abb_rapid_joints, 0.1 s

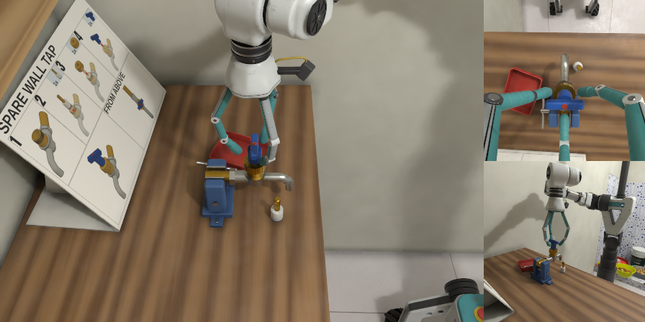R joints 106 25 -91 85 100 -94 -1, 666 -79 158, -1 0 -100, 48 88 0, 45, tips 0 -29 200, 25 15 199, -25 14 200. Torso joints 286. Base. Camera 634 507 777, 6 -67 -74, -100 -5 -4
MoveAbsJ [106.2,25.1,-91.4,85.3,99.9,-94.1,-0.8], vmax, fine, tool0;
g_MoveTo 44.9;
Set_thumb [0.0,-28.5,199.6];
Set_index [25.2,14.9,199.4];
Set_middle [-25.0,14.3,199.6];
Set_torso [285.6];
Set_base [0.0,0.0,0.0];

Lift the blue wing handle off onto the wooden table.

MoveAbsJ [105.5,25.1,-92.4,85.5,99.4,-92.7,-0.8], vmax, fine, tool0;
g_MoveTo 37.8;
Set_thumb [0.0,-24.5,199.6];
Set_index [21.2,11.9,199.4];
Set_middle [-21.0,12.3,199.6];
Set_torso [287.4];
Set_base [0.1,0.1,0.0];
